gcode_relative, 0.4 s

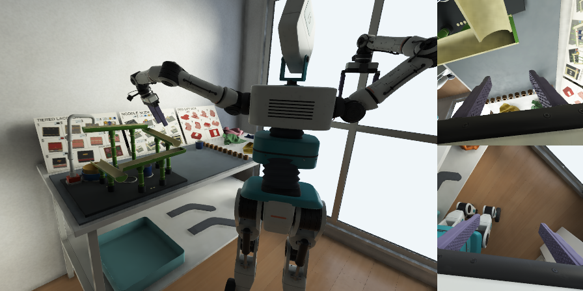R 300 -323 1225, 0 0 -100, 0 -100 0, 128. L 141 667 1048, 34 -29 -90, 64 77 0, 82. Base. Camera -975 52 1285, 93 24 -28, 25 -97 3

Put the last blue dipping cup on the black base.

T2 G91 G1 X88.3 Y-9.6 Z-34.7 A1.2 B1.1 C2.0 S82.0
